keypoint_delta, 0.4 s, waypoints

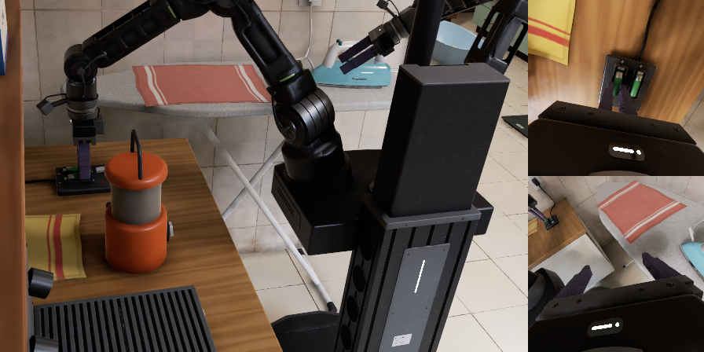R 293 641 1760, -75 66 0, 8 9 99, 110. L -335 791 1300, -1 100 0, -30 0 95, 13. Camera 835, 5 51 86, 99 -10 0

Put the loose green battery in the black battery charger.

R501500500500499499500499499 L497503499495500516505501486
